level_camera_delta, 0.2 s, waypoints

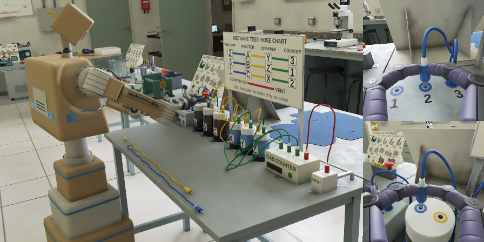R 61 456 2005, 56 0 83, 83 0 -56, 7, tips 0 -14 130, 0 10 131. L 6 517 2139, 95 0 32, 32 0 -95, 7, tips 0 13 130, 0 -10 131. Base. Camera 629, -2 28 96, 100 7 0

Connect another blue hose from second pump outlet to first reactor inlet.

R500507501500500500493t500518487i500474481 L500506500500500500493t500483488i500527479 B500500500
